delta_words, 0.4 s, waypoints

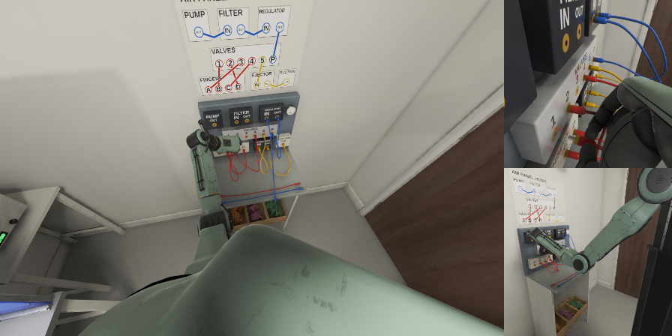R -111 661 662, -8 86 51, 99 0 15, 0, tips 22 42 128, 25 66 130, 9 54 76, -14 51 68. Base. Head -65 52. Camera 1625, 0 79 62, 100 0 0

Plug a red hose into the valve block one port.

R left 4 away 18 tipaway 0t502515493i503486492m500500501r500499500 B500500500 E501500
